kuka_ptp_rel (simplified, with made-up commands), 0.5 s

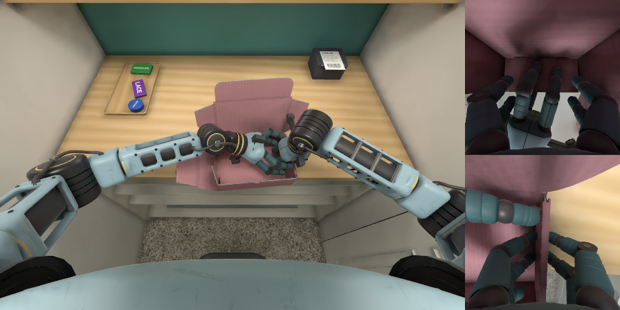R joints 31 43 -53 119 -144 93 -42, 436 -173 33, 27 -4 -96, 13 -99 8, 10, tips 19 -14 130, 19 11 127, -19 9 130, -19 -18 129. L joints 49 23 -80 92 -93 28 50, 427 -145 67, 8 -88 -47, 100 9 0, 88, tips 19 52 131, 19 -52 132, -19 -51 131, -19 51 131. Torso joints 761. Base. Head 0 60. Camera 120 -1 585, 50 0 -86, 0 -100 0

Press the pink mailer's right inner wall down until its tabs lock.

R: GRIP(5.7)
L: PTP_REL {A1 0.50, A2 -0.06, A3 0.01, A4 0.47, A5 -0.70, A6 0.23, A7 1.30}
L: GRIP(87.4)
